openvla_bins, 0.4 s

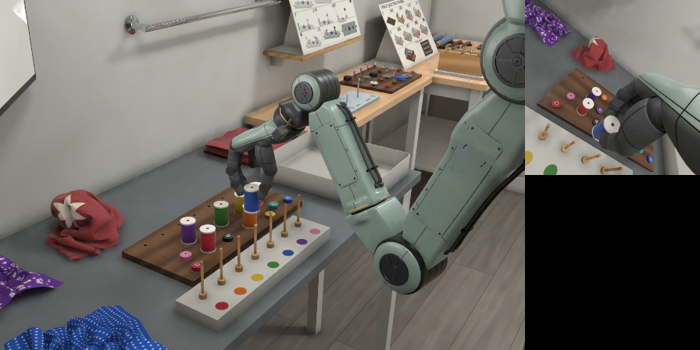R -21 28 1229, -3 91 42, -82 -26 51, 26, tips 20 32 149, 31 77 150, 8 77 149, -14 51 68. Base. Camera 701, 1 -91 -41

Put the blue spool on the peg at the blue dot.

154 129 129 128 128 128 23 128 128 128 128 128 128 128 128 128 128 128 128 128 128 128
